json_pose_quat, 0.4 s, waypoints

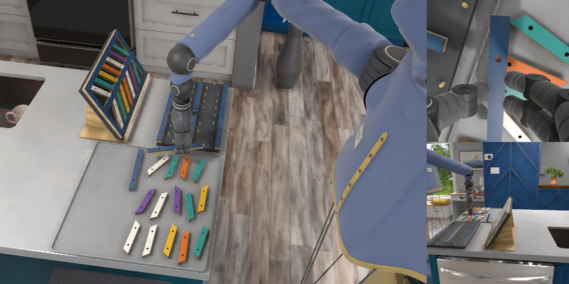R 663 -332 1000, -1 0 -100, -31 95 0, 14, tips 0 -20 176, 15 16 178, -15 17 178. Base. Camera 483 885 2149, 4 -74 -67, -99 -11 6
{"arm": {"position": [0.663, -0.332, 1.000], "rotation": [0.003, 0.158, -0.987, 0.001], "gripper": 0.014, "thumb": [0.000, -0.020, 0.176], "index": [0.015, 0.016, 0.178], "middle": [-0.015, 0.017, 0.178]}, "base": [0.000, 0.000, 0.000]}

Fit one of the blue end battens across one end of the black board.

{"arm": {"position": [0.636, -0.388, 0.994], "rotation": [0.005, 0.033, -0.999, 0.001], "gripper": 0.000, "thumb": [0.000, -0.006, 0.171], "index": [0.015, 0.007, 0.174], "middle": [-0.015, 0.007, 0.174]}}
